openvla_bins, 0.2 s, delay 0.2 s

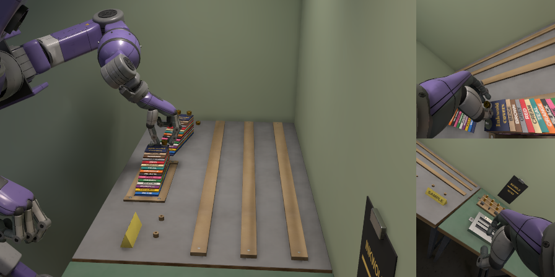R -305 168 790, 0 94 35, 100 3 -8, 16, tips 17 25 107, 17 69 108, 6 44 74, -10 40 66. L -120 4 1351, 2 94 35, -95 12 -28, 21, tips 15 -29 125, 24 -65 126, 6 -65 126, -10 -41 66. Base. Camera 558, 0 -94 -35

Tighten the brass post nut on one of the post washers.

128 128 128 128 128 128 43 128 128 128 128 128 128 128 128 128 128 128 128 128 128 128 128 128 128 0 128 125 128 127 132 128 128 131 128 128 128 128 128 128 128
